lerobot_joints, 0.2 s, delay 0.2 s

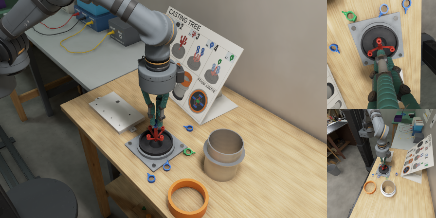R joints 56 -3 44 78 -19 69 -13, 412 -479 975, -1 1 -100, -86 -51 0, 11. Torso joints 805. Base. Camera 6 -960 1575, 50 56 -66, 75 -66 1
{"j1.pos": 55.8, "j2.pos": -2.8, "j3.pos": 43.9, "j4.pos": 78.3, "j5.pos": -18.9, "j6.pos": 68.6, "j7.pos": -12.5, "grip.pos": 9, "t1.pos": 804.6, "forward.pos": 0.0, "left.pos": 0.0, "turn_left.pos": 0.0}

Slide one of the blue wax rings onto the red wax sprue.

{"j1.pos": 55.7, "j2.pos": -2.8, "j3.pos": 43.0, "j4.pos": 77.3, "j5.pos": -19.7, "j6.pos": 70.9, "j7.pos": -13.2, "grip.pos": 0, "t1.pos": 804.7, "forward.pos": 0.0, "left.pos": 0.0, "turn_left.pos": 0.0}
